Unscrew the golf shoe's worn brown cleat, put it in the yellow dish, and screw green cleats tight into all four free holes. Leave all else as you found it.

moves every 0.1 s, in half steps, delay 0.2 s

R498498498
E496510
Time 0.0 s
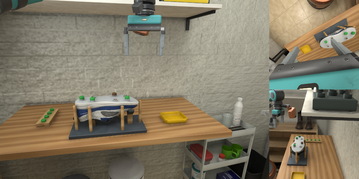C516 R508510401500600500400500509110

E485536
E471570
E459599
E454612
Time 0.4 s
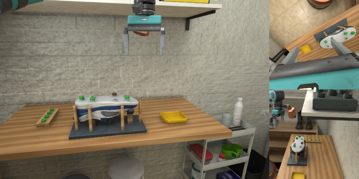C516 R508510401500600500400500509110

E458604
E469576
hold
hold
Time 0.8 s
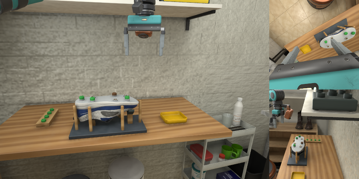C516 R508510401500600500400500509110

hold
hold
hold
hold
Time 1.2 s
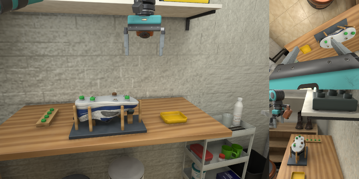C516 R508510401500600500400500509110

R496498498500504500460
R491506507500518500460
R483516516500540500460
R471532530500572500460
R463542542500600500476
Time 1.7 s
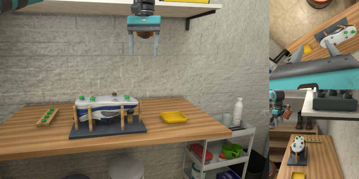C516 R507511402500600500401500515067

R456550547500616500500
R454552550502620499500
R455552550502618499500
R456552549500618500500
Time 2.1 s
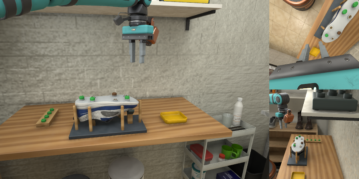C516 R500520410500600500433500574032

R455552550500618500500
R454554551500622500500
R453552552500622500500
R454552552500624500500
